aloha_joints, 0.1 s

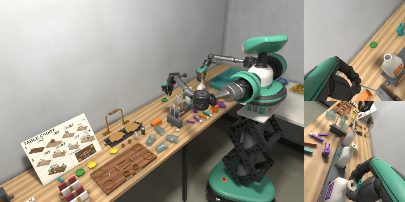R joints 71 39 -63 81 96 -70 -40, 543 -102 207, -2 3 -100, 26 96 2, 19, tips 15 27 125, 23 60 125, 7 61 124, -10 43 56, -22 42 51. L joints 102 77 -96 103 85 -56 13, 522 341 267, 0 1 -100, -96 27 0, 3, tips 15 -37 124, 24 -50 125, 7 -60 126, -11 -42 56, -22 -41 51. Torso joints 315. Base. Camera -483 1370 1100, 65 -55 -52, -68 -73 -7
[1.789, 1.348, -1.681, 1.805, 1.476, -0.977, 0.224, 0.03, 0.015, -0.037, 0.124, 0.024, -0.050, 0.125, 0.007, -0.060, 0.126, -0.011, -0.042, 0.056, -0.022, -0.041, 0.051, 1.240, 0.681, -1.103, 1.417, 1.681, -1.219, -0.702, 0.20, 0.015, 0.027, 0.125, 0.023, 0.060, 0.125, 0.007, 0.061, 0.124, -0.010, 0.043, 0.056, -0.022, 0.042, 0.051, 0.315, 0.000, 0.000, 0.000]

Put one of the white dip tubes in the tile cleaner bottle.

[1.788, 1.345, -1.681, 1.801, 1.476, -0.977, 0.224, 0.00, 0.015, -0.046, 0.121, 0.023, -0.050, 0.125, 0.006, -0.050, 0.122, -0.011, -0.043, 0.056, -0.021, -0.041, 0.052, 1.238, 0.678, -1.106, 1.411, 1.679, -1.219, -0.706, 0.04, 0.016, 0.040, 0.121, 0.022, 0.054, 0.123, 0.007, 0.057, 0.123, -0.011, 0.043, 0.055, -0.022, 0.042, 0.051, 0.315, 0.000, 0.000, 0.000]
